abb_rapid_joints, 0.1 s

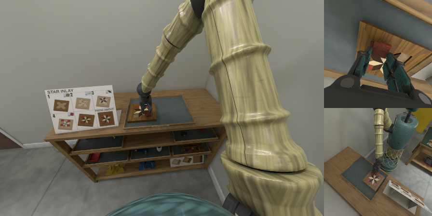R joints 140 7 17 110 119 25 -110, 776 -137 84, 33 -6 -94, 16 99 -1, 40. Torso joints 611. Camera 131 -30 612, 74 -27 -62, -34 -94 0
MoveAbsJ [139.8,6.7,16.9,109.6,119.2,24.6,-109.9], vmax, fine, tool0;
g_MoveTo 39.8;
Set_torso [611.2];

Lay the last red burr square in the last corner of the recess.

MoveAbsJ [137.7,3.4,19.5,105.0,123.0,27.3,-108.1], vmax, fine, tool0;
g_MoveTo 1.3;
